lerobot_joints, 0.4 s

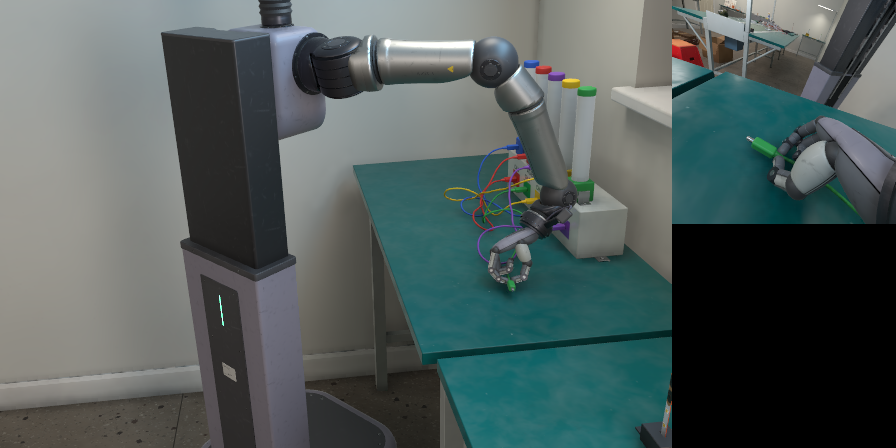R joints 106 61 -6 77 142 67 36, 162 -486 12, -41 -31 -86, -60 80 0, 0, tips 15 30 91, 16 44 92, 6 36 56, -8 34 51. Torso joints 817. Base. Camera -905 -1135 653, 64 67 -38, 70 -71 -5
{"j1.pos": 105.5, "j2.pos": 60.8, "j3.pos": -6.0, "j4.pos": 76.7, "j5.pos": 142.0, "j6.pos": 67.4, "j7.pos": 35.8, "grip.pos": 0, "thumb_x.pos": 14.7, "thumb_y.pos": 29.8, "thumb_z.pos": 90.6, "index_x.pos": 16.1, "index_y.pos": 44.5, "index_z.pos": 91.9, "middle_x.pos": 5.7, "middle_y.pos": 36.4, "middle_z.pos": 55.9, "ring_x.pos": -8.4, "ring_y.pos": 33.7, "ring_z.pos": 50.7, "t1.pos": 817.2, "forward.pos": 0.0, "left.pos": 0.0, "turn_left.pos": 0.0}

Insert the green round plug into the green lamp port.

{"j1.pos": 110.4, "j2.pos": 61.6, "j3.pos": -8.2, "j4.pos": 78.9, "j5.pos": 139.8, "j6.pos": 68.7, "j7.pos": 37.4, "grip.pos": 0, "thumb_x.pos": 14.8, "thumb_y.pos": 33.6, "thumb_z.pos": 88.8, "index_x.pos": 16.8, "index_y.pos": 41.4, "index_z.pos": 90.4, "middle_x.pos": 5.7, "middle_y.pos": 37.4, "middle_z.pos": 55.4, "ring_x.pos": -8.4, "ring_y.pos": 34.1, "ring_z.pos": 49.9, "t1.pos": 817.0, "forward.pos": 0.1, "left.pos": 0.0, "turn_left.pos": 0.0}
